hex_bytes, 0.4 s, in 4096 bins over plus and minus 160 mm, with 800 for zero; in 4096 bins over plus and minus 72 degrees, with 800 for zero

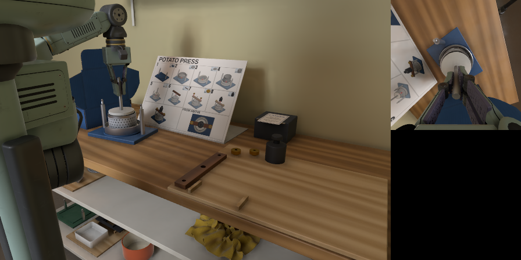R -268 190 981, 0 100 0, -86 0 -51, 10. Base. Camera 356, 0 33 94, 100 0 0

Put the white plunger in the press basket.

7FF7FB9E0800800800FFF800800800
